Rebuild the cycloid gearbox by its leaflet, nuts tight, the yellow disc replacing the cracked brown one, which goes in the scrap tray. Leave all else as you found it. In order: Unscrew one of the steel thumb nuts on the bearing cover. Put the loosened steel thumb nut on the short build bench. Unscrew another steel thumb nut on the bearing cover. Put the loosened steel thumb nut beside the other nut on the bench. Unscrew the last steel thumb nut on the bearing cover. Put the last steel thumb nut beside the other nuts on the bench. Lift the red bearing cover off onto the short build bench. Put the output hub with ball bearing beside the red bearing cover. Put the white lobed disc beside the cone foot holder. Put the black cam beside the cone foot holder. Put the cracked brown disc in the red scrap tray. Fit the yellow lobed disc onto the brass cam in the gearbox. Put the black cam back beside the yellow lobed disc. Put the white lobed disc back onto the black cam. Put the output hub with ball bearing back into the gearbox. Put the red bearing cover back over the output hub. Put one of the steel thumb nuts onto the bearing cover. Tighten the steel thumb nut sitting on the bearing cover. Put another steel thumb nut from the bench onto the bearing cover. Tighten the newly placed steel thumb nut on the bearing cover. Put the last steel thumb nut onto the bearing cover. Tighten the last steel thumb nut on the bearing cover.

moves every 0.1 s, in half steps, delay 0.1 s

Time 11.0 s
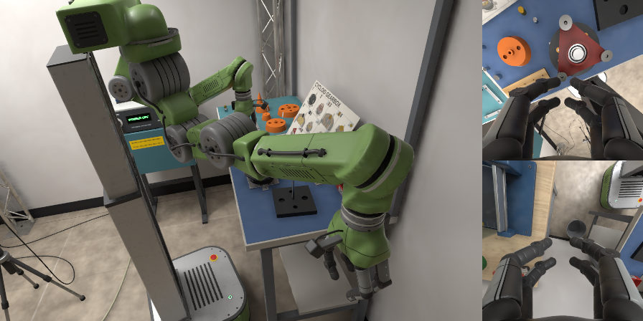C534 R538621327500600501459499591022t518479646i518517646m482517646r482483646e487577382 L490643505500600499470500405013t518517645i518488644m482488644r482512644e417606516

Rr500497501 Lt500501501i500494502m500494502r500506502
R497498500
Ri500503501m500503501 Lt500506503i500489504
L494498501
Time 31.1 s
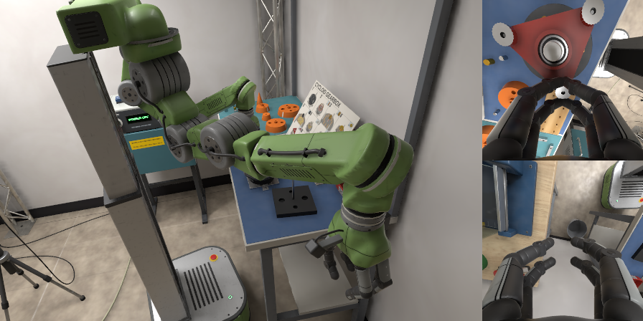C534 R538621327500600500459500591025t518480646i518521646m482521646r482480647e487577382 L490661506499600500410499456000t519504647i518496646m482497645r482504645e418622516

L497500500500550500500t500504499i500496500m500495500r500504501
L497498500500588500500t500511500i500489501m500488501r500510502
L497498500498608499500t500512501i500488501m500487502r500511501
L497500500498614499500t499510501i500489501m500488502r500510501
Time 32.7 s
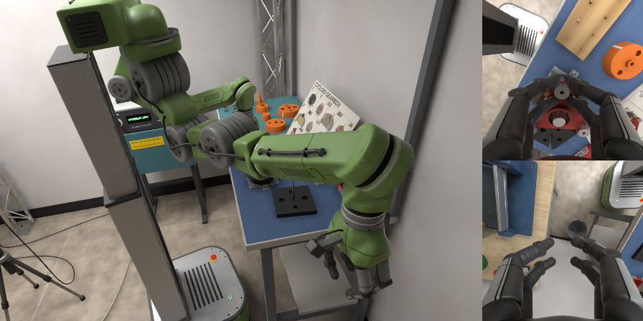C534 R538621327500600500459500591025t518480646i518521646m482521646r482480647e487577382 L490661505500600500585500553015t518515647i518485647m482485647r482515647e415610516

L499498502500612500500e503502500
L497498500500612500500
L496498502500614500500
L497498500500614500500
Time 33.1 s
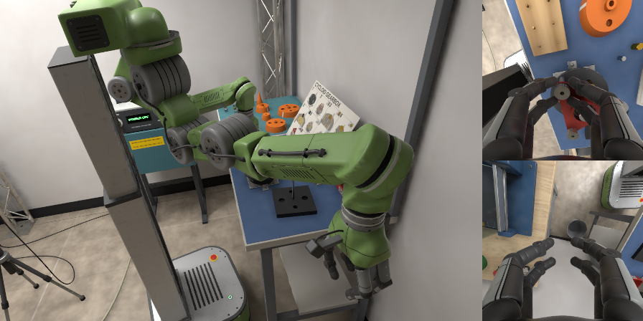C534 R538621327500600500459500591025t518480646i518521646m482521646r482480647e487578382 L490661506500600500596500473015t518515647i518485647m482485647r482515647e414608516

L499500502498612499500
L499498502498612499500
L496498502500612500500
L496498502500612500500
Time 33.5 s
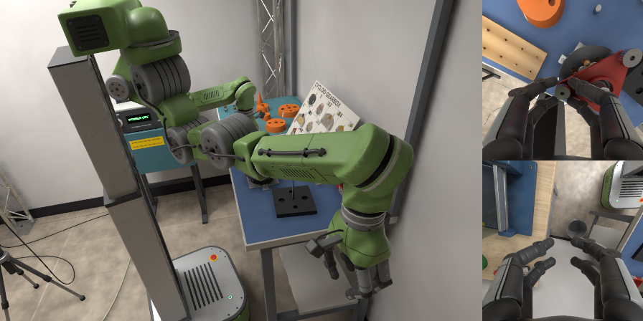C534 R538621327500600500459500591025t518480646i518521646m482521646r482480647e487578382 L490661506500600500554500416015t518515647i518485647m482485647r482515647e414606516

L497500500500612500500
L499500502498606499500
L497500500498566499500
L496498502500524500500
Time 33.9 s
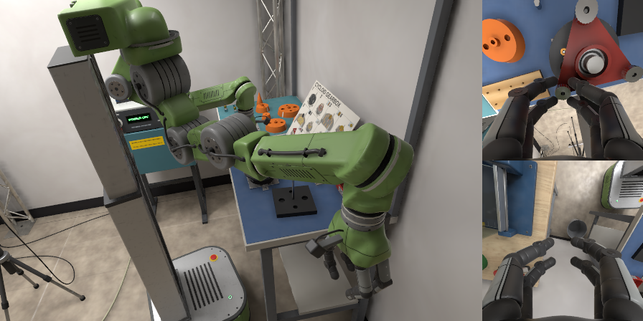C534 R538621327500600500459500591025t518480646i518521646m482521646r482480647e487578382 L490661506500600500480500402015t518515647i518485647m482485647r482515647e414604516

hold
hold
Re501498498 L499500502500496500500t500497500i500503500m500503500r500496500e503510500
Lt500495500i500505500m500505500r500494500
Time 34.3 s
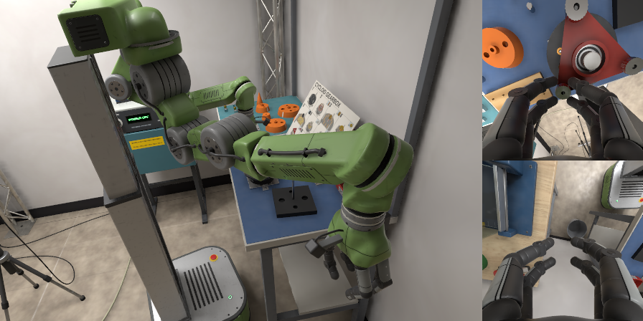C534 R538621327500600500459500591025t518480646i518521646m482521646r482480647e487577382 L490661506500600500477500403013t518515646i518485647m482485647r482514647e414605516

L497500500500494500500m500505500r500494500
L497498500500494500500t500495500i500505500m500505500r500494500
L497500500500494500500t500495500i500505500m500505500r500493499
L497500500498494499500t500495500i500505500m500505500r500499499
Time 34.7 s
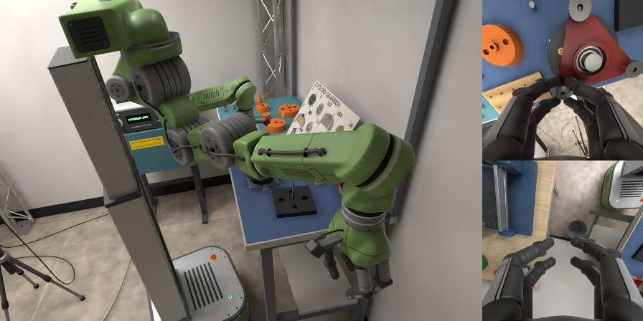C534 R538621327500600500459500591025t518480646i518521646m482521646r482480647e487577382 L490661506500600500480500402003t518509647i518490647m482490647r482509648e414606516

L499500502498494499500t500497500i500503500m500503500r500497499
L499498502501488498500t500496498i500506497m500507497r500492497
L499498502501448498500t500493497i500511495m500511495r500486495
L499498502500404500500
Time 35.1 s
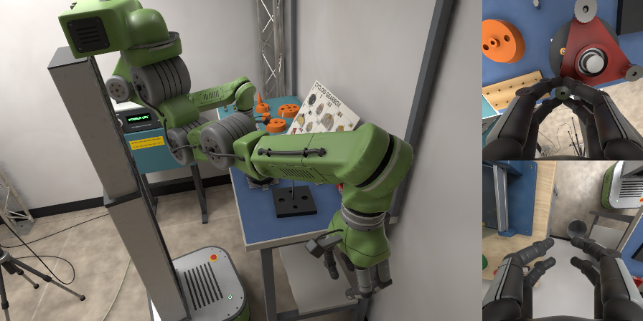C534 R538621327500600500459500591025t518480646i518521646m482521646r482480647e487577382 L490661505500600500498500400000t518506647i518494646m482493647r482506647e414607516

L499498502500384500500t500493497
L499498502500380500500t500492496i500511495m500512494r500487494
L499498502500380500500t500491496i500512495m500513494r500486494
L499498502500378500500i500513494m500514493r500485493
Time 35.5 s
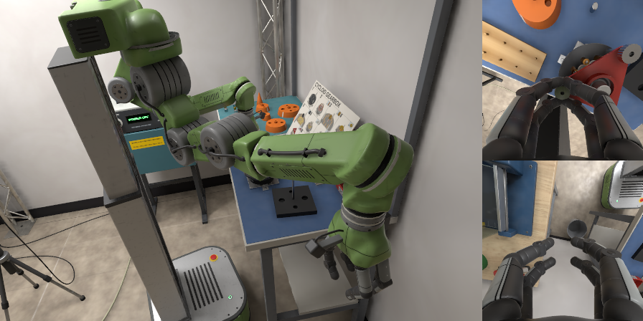C534 R538621327500600500459500591025t518480646i518521646m482521646r482480647e487577382 L490661505500600500575500434000t518506646i518494646m482493647r482505647e415612516

L499498502500378500500t500491496
L499498502500380500500
L499498502500380500500
L497498500500378500500
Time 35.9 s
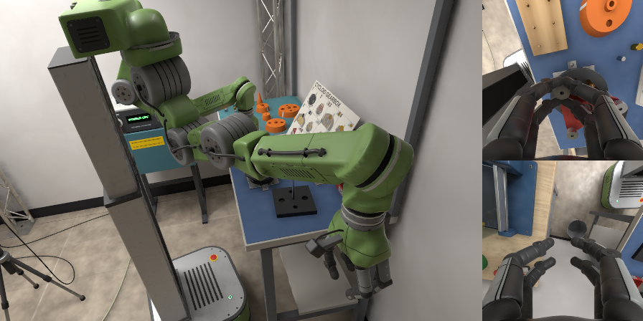C534 R538621327500600500459500591025t518480646i518521646m482521646r482480647e487577382 L490661506500600500599500517000t518506646i518494646m482493647r482504647e416617516

L497498500500378500500
L497498500500380500500
L497498500500380500500e507506498
L499498502500380500500e506496499
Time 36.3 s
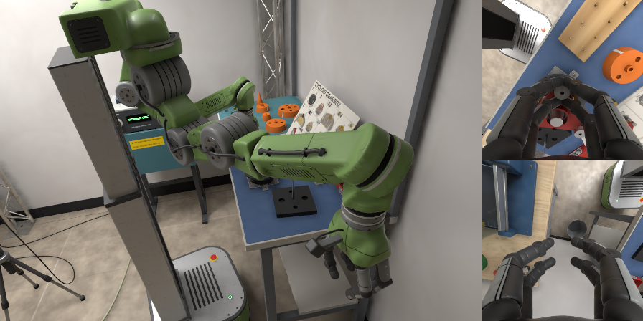C534 R538621327500600500459500591025t518480646i518521646m482521646r482480647e487577382 L490661506500600500558499581000t518506646i518495646m482493647r482504647e417620516

L497498500500380500500e504494498
L498498499500378500500e503498500
L500498500500380500500e503498500
L499498502500380500500e503500500
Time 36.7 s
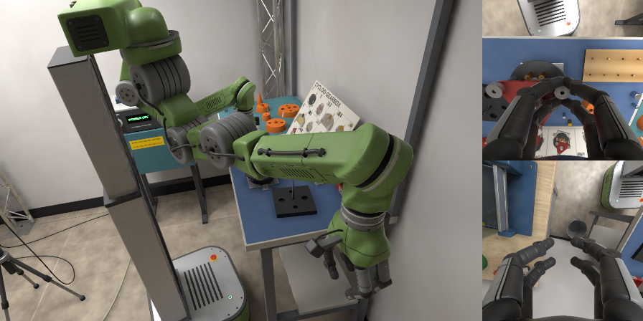C534 R538621327500600500459500591025t518480646i518521646m482521646r482480647e487577382 L490661506500600501463499593000t519506647i518495646m482493647r482504647e417620516

L499498502498378499500e503500500
L499498502498380499500e502500501
L499498502500380500500e503498500
L499498502500378500500e503500500
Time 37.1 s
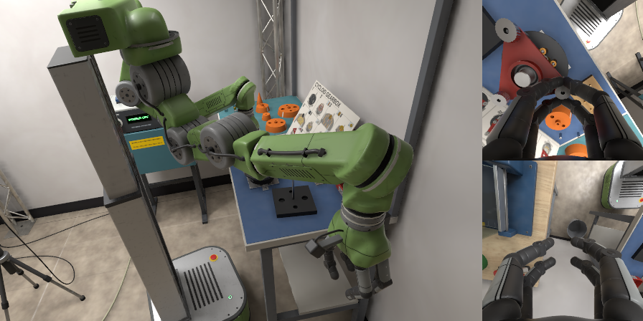C534 R538621327500600500459500591025t518480646i518521646m482521646r482480647e487577382 L490660506499600500405499531000t519506647i518495646m482493647r482504647e417620516

L499498502500378500500e500500500
L499498502500388500500m500515493
L497498500500428500500
L497498500500472497500
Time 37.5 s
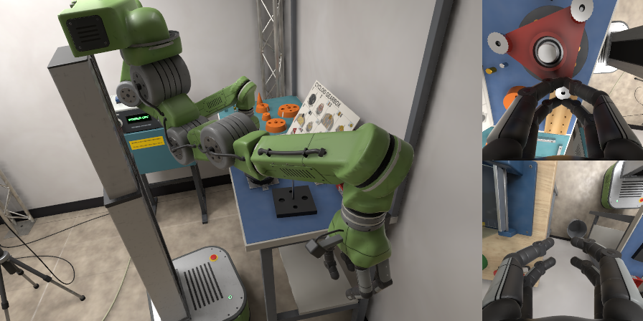C534 R538621327500600500459500591025t518480646i518521646m482521646r482480647e487577382 L490660506499600500410499457000t519505646i518498645m482493647r482504647e418621516

Lt500493496i500508496m500513494r500488494
Lt500494497i500506497m500511495r500490495
Lm500510496
L497498500500502500500t500499499i500501499m500506497r500495497
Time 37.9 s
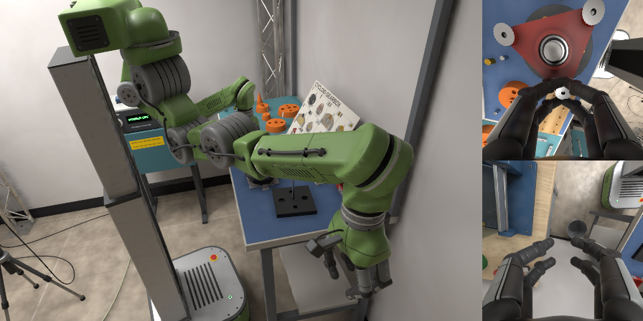C534 R538621327500600500459500591025t518480646i518521646m482521646r482480647e487577382 L490660506500600500410500456000t519504646i518497645m482493647r482504647e417622516

L497498500500512500500t500505500i500494501m500498499r500504499
L499498502500550500500t500510501i500488502m500493500r500510500
L497498500500590500500t499511501i500488501m500492500r500510500
L497500500500608500500t499509501i500491501r500509501
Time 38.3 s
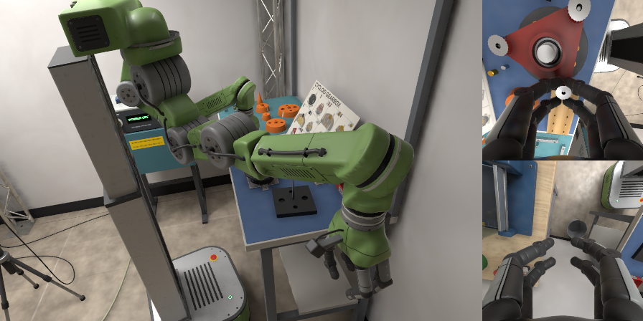C534 R538621327500600500459500591025t518480646i518521646m482521646r482480647e487577382 L491660506500600500401500489009t519513646i518488646m482488646r482512646e417620516

L497500500500612500500t500503500i500496500m500497500r500504500
L497500503500612500500t500499500i500499500r500501500
L496500502500614500500t500498500
L497498500500612500500
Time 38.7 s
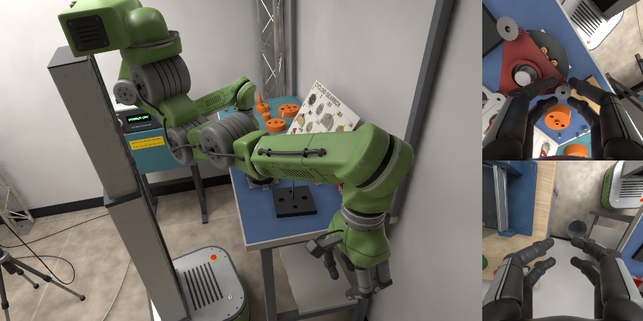C534 R538621327500600500459500591025t518480646i518521646m482521646r482480647e487577382 L490660506500600500425500566014t518515646i518485646m482485646r482516647e416616516

L497498500500612500500
L499498502500612500500
L497500500500612500500
L497498500500612500500
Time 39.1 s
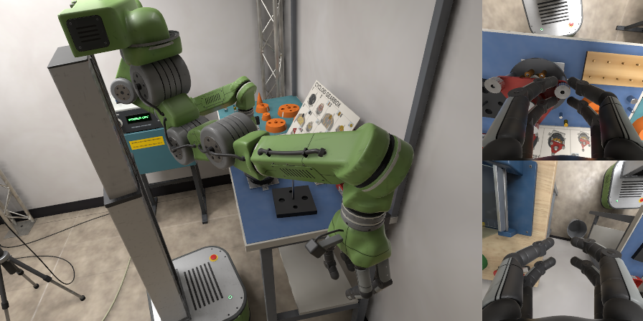C534 R538621327500600500459500591025t518480646i518521646m482521646r482480647e487577382 L490660505499600500497500600014t518515647i518485646m482485646r482515646e416612516

L497498500500612500500
L499498502498612499500e500494500
L496500502498614499500e500502500
L496500502501612498500e500504500
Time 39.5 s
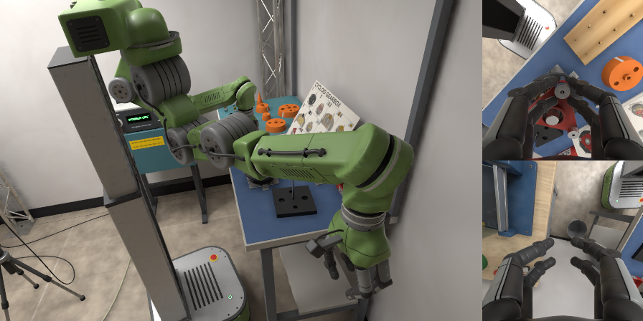C534 R538621327500600500460500591025t518480646i518521646m482521646r482480647e487577382 L490660505500600500572500569014t518515647i518485646m482485646r482515646e415611516

L499498502501612498500
L499498502500614500500
L497498500500612500500
L497500500500612500500
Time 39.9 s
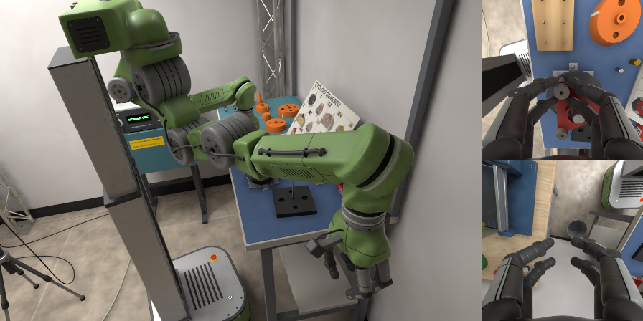C534 R538621327500600500459500591025t518480646i518521646m482521646r482480647e487577382 L491660506500600500600500504014t518515647i518485646m482485646r482515646e415609516

L497500500500612500500
L496500502498612499500
L496498502498614499500
L497498500500612500500
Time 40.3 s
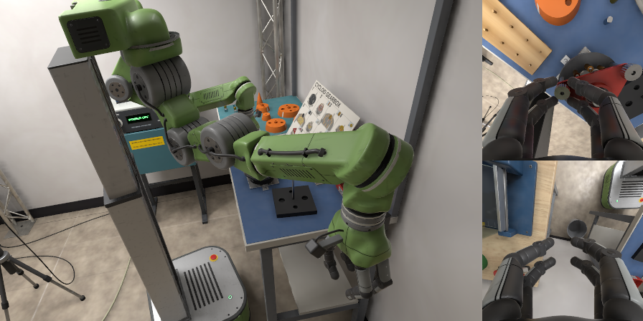C534 R538621327500600500459500591025t518480646i518521646m482521646r482480647e487577382 L490660505500600500563500422014t518515647i518485646m482485646r482515646e414605516

L499498502500612500500
L499500502500612500500
L499500502498604499500
L497498500498568499500
